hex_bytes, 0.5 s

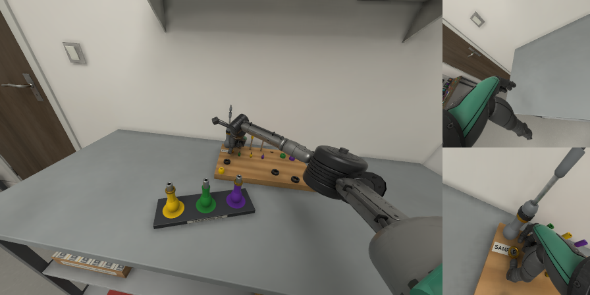R 73 400 646, -13 99 5, 33 0 94, 25, tips 16 19 107, 17 74 108, 7 44 74, -10 40 66, -21 39 60. L -462 149 206, 0 100 0, 35 0 -94, 96, tips 15 12 123, 21 -106 124, 4 -106 125, -13 -107 122, -28 -104 102. Base. Head -20 23. Camera 436, 3 51 86, 100 -5 0

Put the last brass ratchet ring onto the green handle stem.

7E280889B800800800BE3800800800800800800800800800800800800800800800800800800800800800000800800800800800800800800800800800800800800800800800800800800
